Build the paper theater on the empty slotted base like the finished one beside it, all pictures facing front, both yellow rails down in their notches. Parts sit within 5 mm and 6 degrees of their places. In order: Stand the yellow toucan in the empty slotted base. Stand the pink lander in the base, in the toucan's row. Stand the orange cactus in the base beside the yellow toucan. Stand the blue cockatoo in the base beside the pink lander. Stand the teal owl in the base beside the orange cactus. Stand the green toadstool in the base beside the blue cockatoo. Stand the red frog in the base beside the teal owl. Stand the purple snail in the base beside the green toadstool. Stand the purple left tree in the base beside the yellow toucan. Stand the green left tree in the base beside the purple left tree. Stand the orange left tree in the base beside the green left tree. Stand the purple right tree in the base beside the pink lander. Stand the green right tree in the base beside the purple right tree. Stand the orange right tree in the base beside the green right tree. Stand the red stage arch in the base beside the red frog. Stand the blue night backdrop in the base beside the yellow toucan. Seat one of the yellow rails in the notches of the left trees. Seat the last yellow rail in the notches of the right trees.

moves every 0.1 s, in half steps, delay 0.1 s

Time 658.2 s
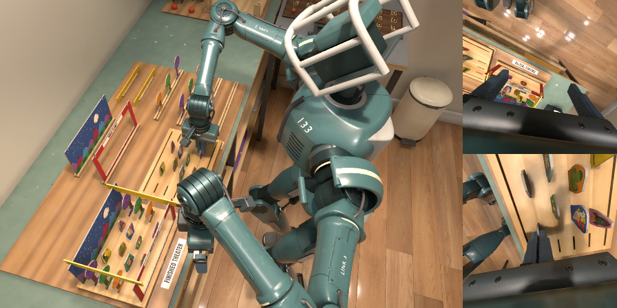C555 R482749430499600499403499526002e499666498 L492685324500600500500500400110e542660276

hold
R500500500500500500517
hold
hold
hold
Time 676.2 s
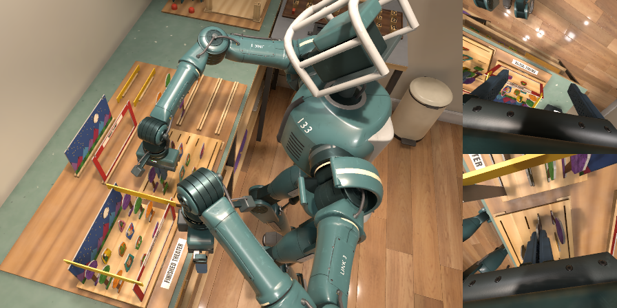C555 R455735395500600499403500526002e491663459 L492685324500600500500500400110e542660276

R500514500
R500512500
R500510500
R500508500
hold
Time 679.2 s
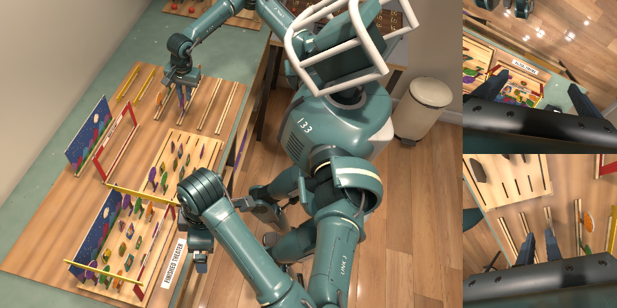C555 R466728474499600499403500526019e521658522 L492685324500600500500500400110e542660276

R515508611
R515510608
R514512606
R514512606
R515512608
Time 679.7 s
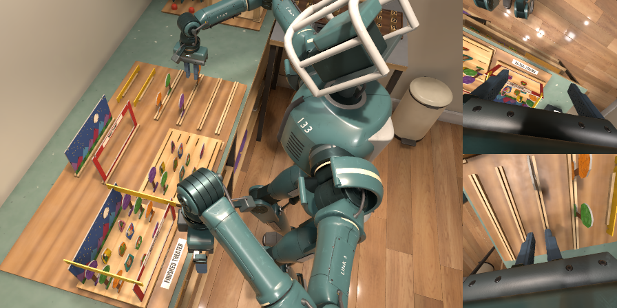C555 R470730504499600499403499526019e538664533 L492685324500600500500500400110e542660276

R514514595
R510514575
R506510549
R502506525
hold
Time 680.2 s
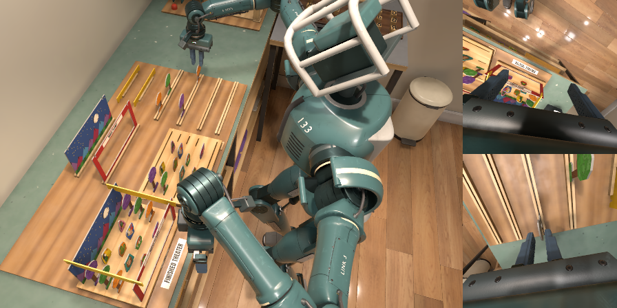C555 R473734524499600499403500526019e547669537 L492685324500600500500500400110e542660276

hold
R500520500
R500540500
R500546500
R500538500
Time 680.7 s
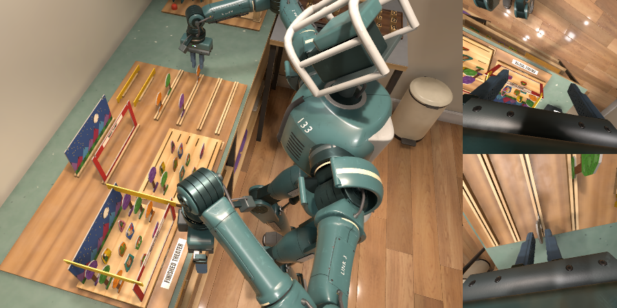C555 R473739525499600499403500526019e547670537 L492685324500600500500500400110e542660276

R500522500
R500508500
hold
R500500500500500500481
hold
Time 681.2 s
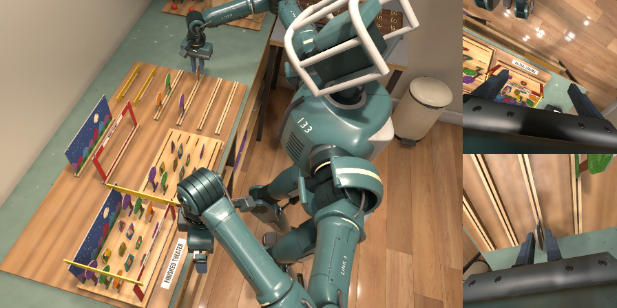C555 R473743525499600500403499526019e546671537 L492685324500600500500500400110e542660276

hold
hold
R500496500
R499476498
R500456493
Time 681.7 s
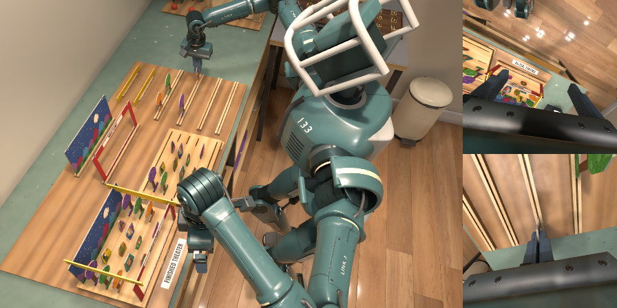C555 R473743525499600500403500526002e546671537 L492685324500600500500500400110e542660276

R498454472
R496466447
R492474421
R491478405
R493480396e459474482
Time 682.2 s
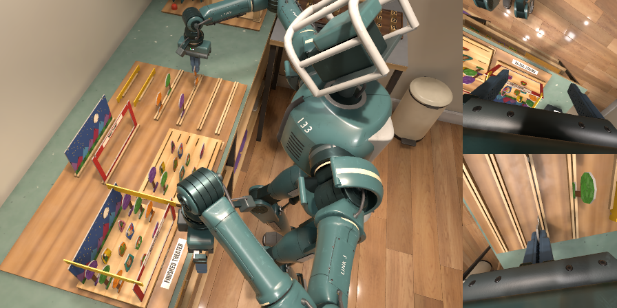C555 R472733511499600500403499526002e544669536 L492685324500600500500500400110e542660276

R493482396
R491480395
R491480395
R491480395
R491482395
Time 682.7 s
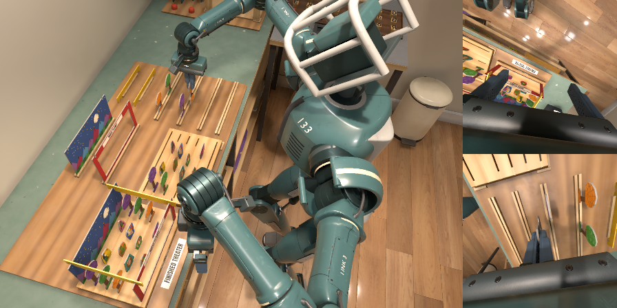C555 R470727483499600500403499526002e531662529 L492685324500600500500500400110e542660276

R491482395e440472451
R490480396e440470444
R490480396e442474440
R493482396e445482436
R491486395e447482429
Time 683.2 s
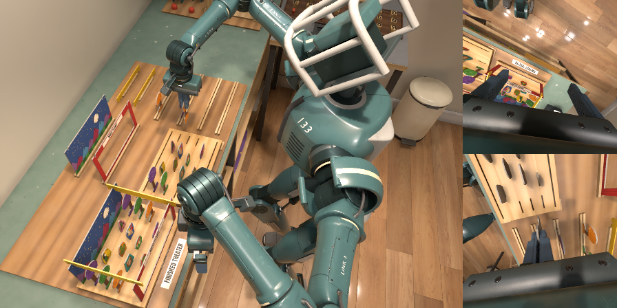C555 R468722454500600500403500526002e514656515 L492685324500600500500500400110e542660276

R491490395e449486426
R491494395e452488419
R491500395
R490500393
R491500395
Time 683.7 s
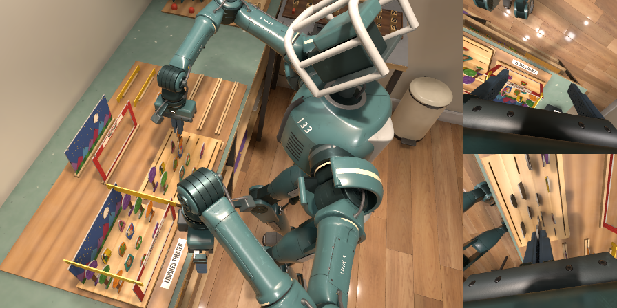C555 R465721425500600500403500526002e500652494 L492685324500600500500500400110e542660276

R491500395
R493502396
R491502405
R494508420
R496530447
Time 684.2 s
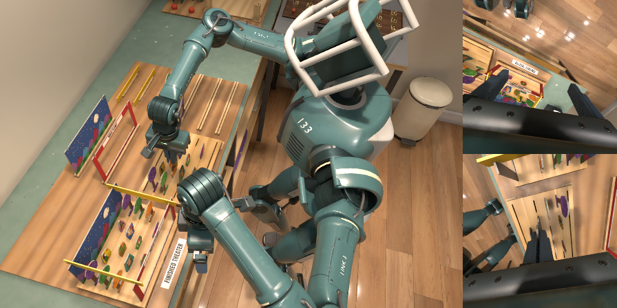C555 R463721398500600500403500526002e493654468 L492685324500600500500500400110e542660276

R498552475
R498562494e494524487
R499558498
R500540500
R500520500
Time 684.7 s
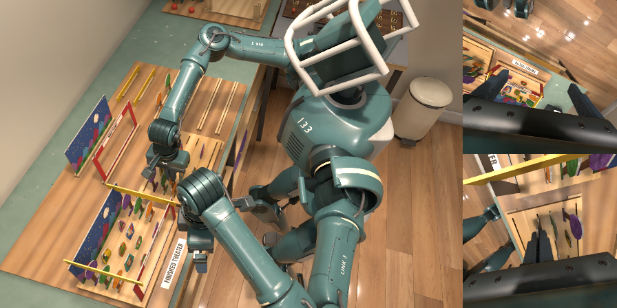C555 R463735392500600499403500526002e491661460 L492685324500600500500500400110e542660276

hold
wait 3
R501500502
R503504501
R504508499
R506510498
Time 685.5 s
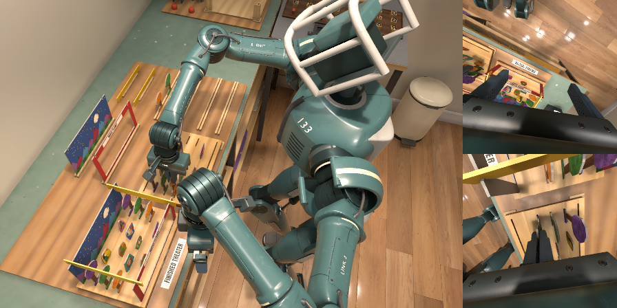C555 R463736393500600499403500526002e491662460 L492685324500600500500500400110e542660276

R504512499
R503512501
R500512500
R500512500
R500512500
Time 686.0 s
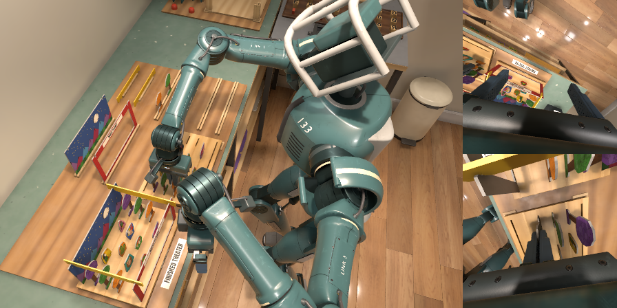C555 R464740392500600499403500526002e491663460 L492685324500600500500500400110e542660276

R500510500
R500508500
hold
hold
R500500500500500500517
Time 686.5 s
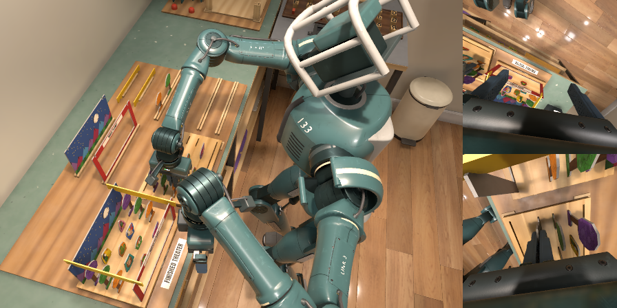C555 R464742392500600499403500526002e490665460 L492685324500600500500500400110e542660276

hold
hold
hold
hold
R500480500
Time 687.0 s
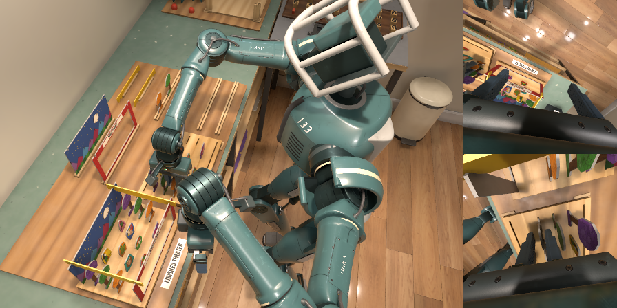C555 R464742392500600499403500526019e490665460 L492685324500600500500500400110e542660276

R499450503
R498438516
R498450533
R497470560
R497486589
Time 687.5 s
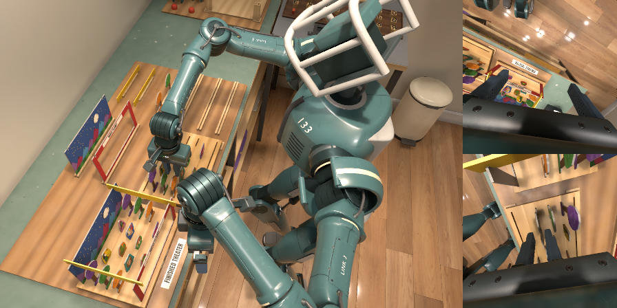C555 R463730397499600499403500525019e492659464 L492685324500600500500500400110e542660276

R498496608
R499498612
R497498613e531490592
R497498613
R498498610
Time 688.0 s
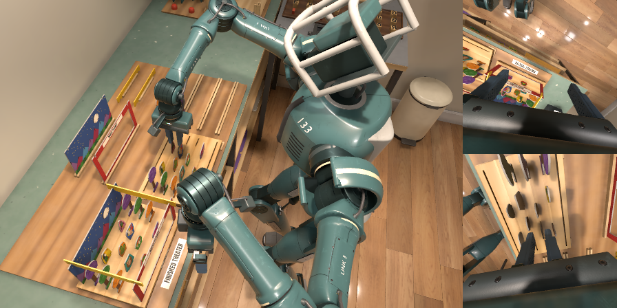C555 R463729427499600499403500525019e497656489 L492685324500600500500500400110e542660276

R498500610
R498500610
R497498613
R497498613e553504563
R496498612
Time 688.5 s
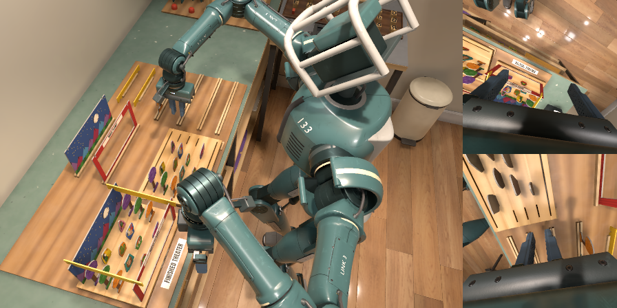C555 R462728457499600499403500525019e510658511 L492685324500600500500500400110e542660276

R497500599
R497502582
R498504554
R499504527
R500502510
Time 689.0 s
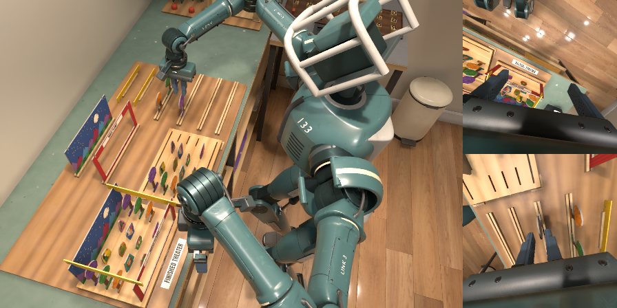C555 R461729479499600499403500525019e521661523 L492685324500600500500500400110e542660276

hold
hold
R500504500
R502520499
R502538499
R500544500
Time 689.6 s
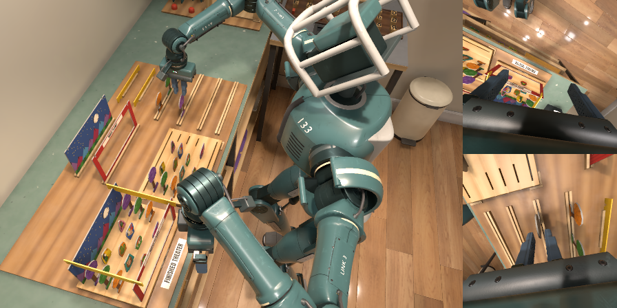C555 R461730479499600499403500526019e521661523 L492685324500600500500500400110e542660276

R500538500
R502522499
R500508500
hold
R500500500500500500481
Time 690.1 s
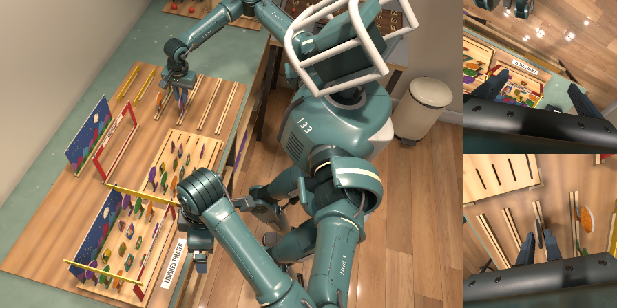C555 R461738479499600499403500526019e520664523 L492685324500600500500500400110e542660276

hold
hold
hold
hold
hold
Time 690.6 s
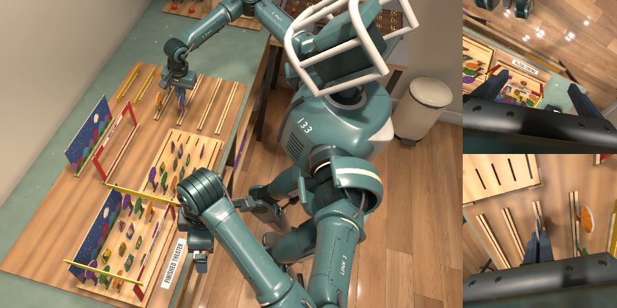C555 R461738479499600500403500526003e520664523 L492685324500600500500500400110e542660276

R499496498
R499474498e501484497
R499448491
R500442464
R498446436
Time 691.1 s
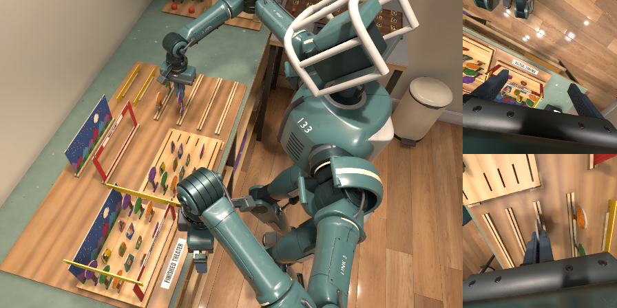C555 R461731478499600499403499526002e520662523 L492685324500600500500500400110e542660276

R495448414
R494450405
R496458409e461468447
R497468420
R497502449
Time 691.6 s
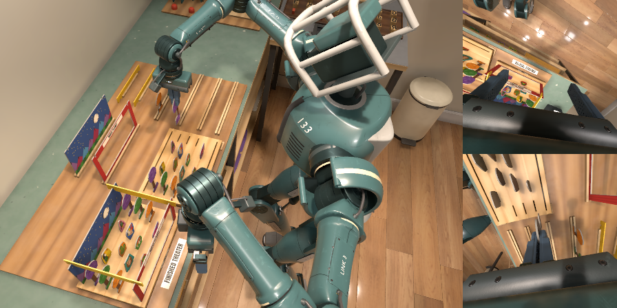C555 R460718454500600500403500525002e511654511 L492685324500600500500500400110e542660276

R499538474
R500560493
R501562497
R500544500
R500520500
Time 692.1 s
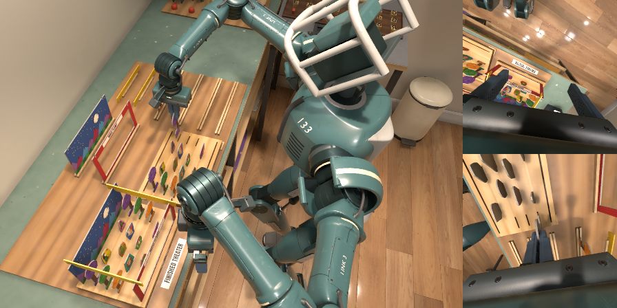C555 R460729449500600500403500526002e506657507 L492685324500600500500500400110e542660276

R500506500
hold
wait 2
R501502502
R504506502
R506508501
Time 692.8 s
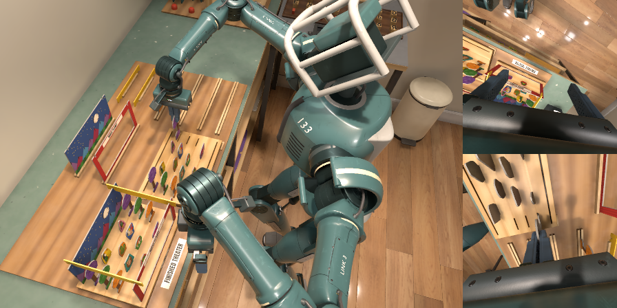C555 R460731449500600499403500525002e506658507 L492685324500600500500500400110e542660276

R504510499
R503510501
R500512500
R498512501
R500512500
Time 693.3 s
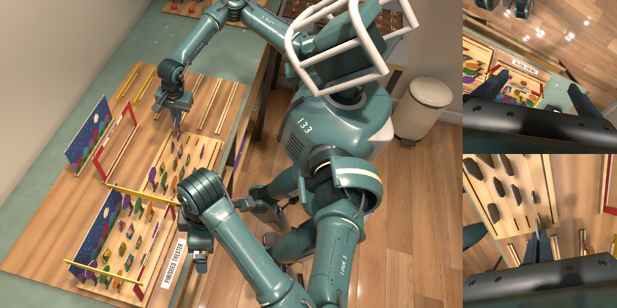C555 R461734449500600499403500526002e506660507 L492685324500600500500500400110e542660276

R500510500
R500510500
R500506500
hold
hold
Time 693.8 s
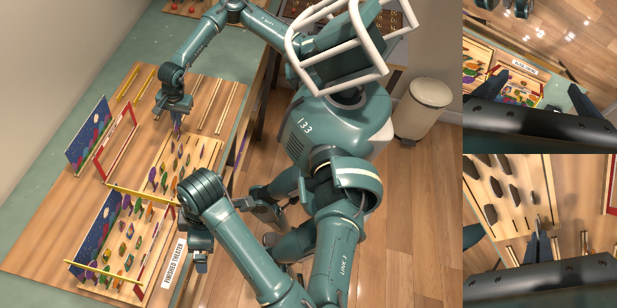C555 R461736449500600499403500526002e505661507 L492685324500600500500500400110e542660276

R500500500498500501517
hold
R500500500500500500500
hold
R500492500
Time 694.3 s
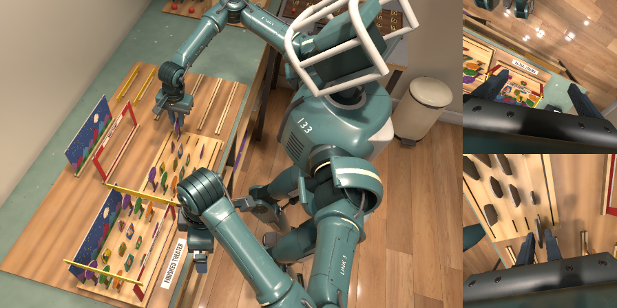C555 R461736449499600499403500526019e506661507 L492685324500600500500500400110e542660276

R499468503e506480501
R497450509
R493456529
R487474552
R480490577
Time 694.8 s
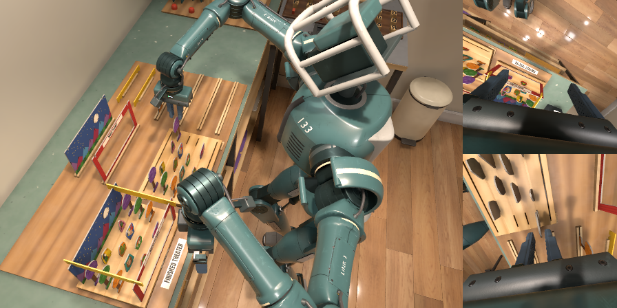C555 R460728452499600499403499526019e508657509 L492685324500600500500500400110e542660276

R475502595
R473508603
R473508603e527512530
R473508603e523508523
R473506603
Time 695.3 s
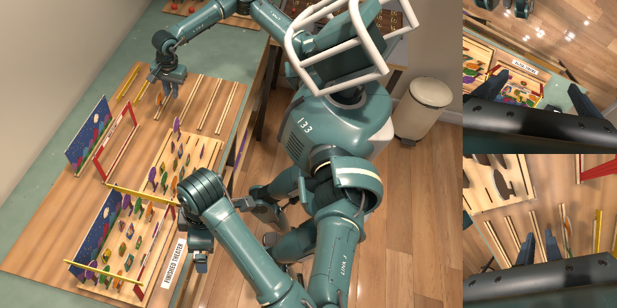C555 R454728474499600499403500525019e516660518 L492685324500600500500500400110e542660276

R473508603
R475510599
R478510582503500501500
R484508559
R491506533
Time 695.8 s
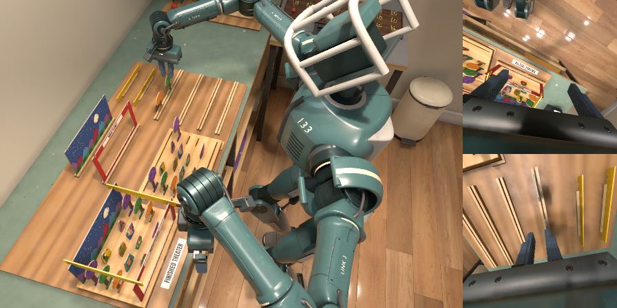C555 R447730503499600499403500526019e519664522 L492685324500600500500500400110e542660276

R495504513
hold
R500500500
hold
R500500500
R499506498
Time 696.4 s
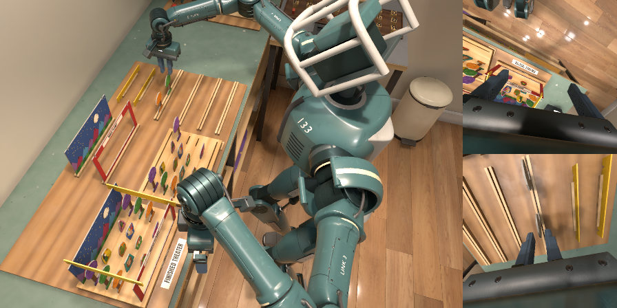C555 R446731508499600500403499525019e519665522 L492685324500600500500500400110e542660276

R499524498
R500540500
R501544502
R500536500
R500520500
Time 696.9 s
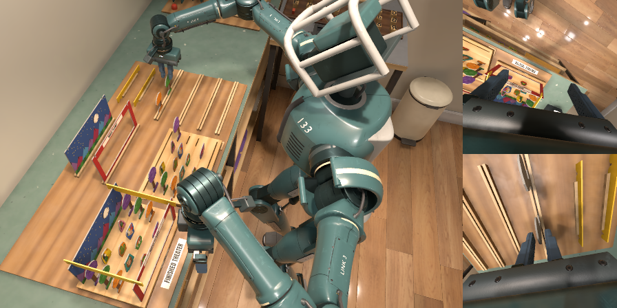C555 R445738508499600500403499526019e518668522 L492685324500600500500500400110e542660276

hold
hold
R502500499500500500481
hold
hold
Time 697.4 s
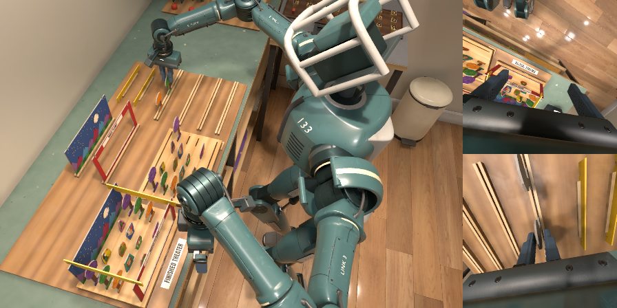C555 R445741508499600500403499525012e518669522 L492685324500600500500500400110e542660276

hold
R500492500
R500470500
R503450491e506474501
R510444469
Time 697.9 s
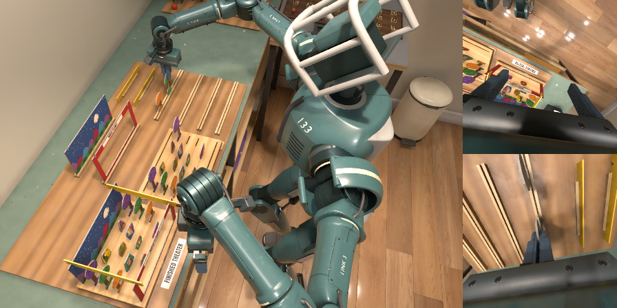C555 R445738508499600500403499526002e518668522 L492685324500600500500500400110e542660276

R519448446
R527450429
R530450417
R533448413
R533448413e497468488
